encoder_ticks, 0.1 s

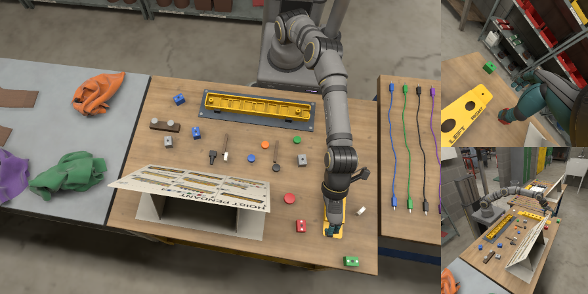R joints -25 53 -23 45 16 48 5, 683 168 117, 0 0 -100, 100 9 0, 55, tips 13 6 104, 20 73 105, 5 73 105. Torso joints 452. Base. Camera 877 -47 1035, -36 -13 -92, -18 98 -7
1763,2656,1787,2558,2225,2589,2105,55,13,6,104,20,73,105,5,73,105,452,0,0,2048

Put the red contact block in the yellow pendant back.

1762,2656,1788,2563,2225,2584,2104,55,13,6,104,20,73,105,5,74,105,428,0,0,2048
